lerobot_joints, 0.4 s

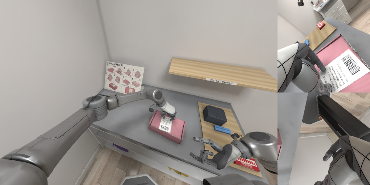R joints -62 90 4 127 -31 45 -68, 253 -298 187, 55 82 -14, -68 35 -65, 36, tips 13 15 134, 16 87 135, 7 47 80, -11 43 71. L joints 69 4 -75 61 -79 53 115, 476 -262 90, 7 -9 -99, 49 87 -4, 20, tips 14 -26 134, 17 -76 136, 7 -47 80, -11 -44 71. Torso joints 776. Base. Head -7 42. Camera 137 -13 681, 73 -9 -68, -12 -99 0
{"right_j1.pos": -61.8, "right_j2.pos": 89.9, "right_j3.pos": 3.7, "right_j4.pos": 127.5, "right_j5.pos": -31.4, "right_j6.pos": 45.3, "right_j7.pos": -68.4, "right_grip.pos": 35, "right_thumb_x.pos": 12.7, "right_thumb_y.pos": 14.5, "right_thumb_z.pos": 133.8, "right_index_x.pos": 16.3, "right_index_y.pos": 87.0, "right_index_z.pos": 135.3, "right_middle_x.pos": 6.9, "right_middle_y.pos": 47.3, "right_middle_z.pos": 80.3, "right_ring_x.pos": -10.8, "right_ring_y.pos": 43.3, "right_ring_z.pos": 71.3, "left_j1.pos": 69.2, "left_j2.pos": 4.4, "left_j3.pos": -75.5, "left_j4.pos": 61.3, "left_j5.pos": -79.0, "left_j6.pos": 52.8, "left_j7.pos": 115.0, "left_grip.pos": 19, "left_thumb_x.pos": 14.4, "left_thumb_y.pos": -25.5, "left_thumb_z.pos": 134.3, "left_index_x.pos": 16.6, "left_index_y.pos": -76.2, "left_index_z.pos": 135.5, "left_middle_x.pos": 6.9, "left_middle_y.pos": -47.0, "left_middle_z.pos": 80.3, "left_ring_x.pos": -10.9, "left_ring_y.pos": -43.6, "left_ring_z.pos": 71.0, "t1.pos": 776.4, "forward.pos": 0.0, "left.pos": 0.0, "turn_left.pos": 0.0, "pan.pos": -6.9, "tilt.pos": 42.3}

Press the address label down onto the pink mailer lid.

{"right_j1.pos": -62.4, "right_j2.pos": 88.8, "right_j3.pos": 4.6, "right_j4.pos": 127.0, "right_j5.pos": -32.2, "right_j6.pos": 46.6, "right_j7.pos": -68.1, "right_grip.pos": 35, "right_thumb_x.pos": 12.5, "right_thumb_y.pos": 14.4, "right_thumb_z.pos": 133.8, "right_index_x.pos": 16.2, "right_index_y.pos": 86.8, "right_index_z.pos": 135.3, "right_middle_x.pos": 6.9, "right_middle_y.pos": 47.2, "right_middle_z.pos": 80.3, "right_ring_x.pos": -10.8, "right_ring_y.pos": 43.3, "right_ring_z.pos": 71.4, "left_j1.pos": 69.0, "left_j2.pos": 4.4, "left_j3.pos": -75.5, "left_j4.pos": 61.1, "left_j5.pos": -79.0, "left_j6.pos": 52.8, "left_j7.pos": 114.8, "left_grip.pos": 20, "left_thumb_x.pos": 14.3, "left_thumb_y.pos": -25.1, "left_thumb_z.pos": 134.4, "left_index_x.pos": 16.3, "left_index_y.pos": -76.1, "left_index_z.pos": 135.4, "left_middle_x.pos": 6.8, "left_middle_y.pos": -46.5, "left_middle_z.pos": 80.5, "left_ring_x.pos": -10.9, "left_ring_y.pos": -43.6, "left_ring_z.pos": 71.1, "t1.pos": 776.7, "forward.pos": 0.0, "left.pos": -0.1, "turn_left.pos": 0.0, "pan.pos": -6.7, "tilt.pos": 42.4}
